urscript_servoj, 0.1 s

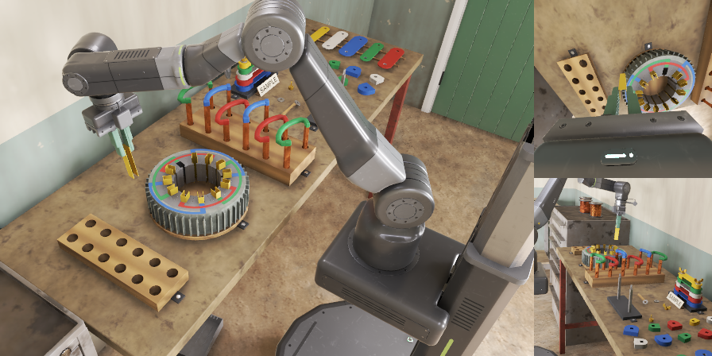R joints -28 48 52 0 86 37, 627 226 203, -9 -6 -99, -15 -99 7, 13. Torso joints 431. Base. Camera -65 776 891, 37 -64 -67, -84 -54 5
servoj([-0.4881, 0.8311, 0.9159, -0.0060, 1.5029, 0.6399])
rq_move(225)
set_torso([0.431])
set_base([0.000, 0.000, 0.0000])

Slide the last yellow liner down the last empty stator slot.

servoj([-0.4121, 0.7838, 1.0074, -0.0176, 1.5026, 0.6185])
rq_move(231)
set_base([0.000, 0.000, 0.0001])
